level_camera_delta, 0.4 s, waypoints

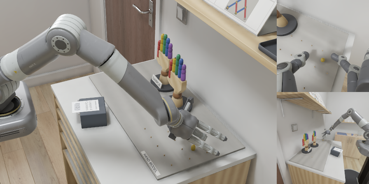R 212 1028 1145, 47 76 46, 74 -5 -67, 65, tips 0 -53 176, 30 123 158, 0 35 178, -30 125 157. Base. Camera 1127, 0 59 81, 100 0 0

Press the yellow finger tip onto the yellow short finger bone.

R501512493499501500477t500518500i500501499m500493500r500499501 B500500500
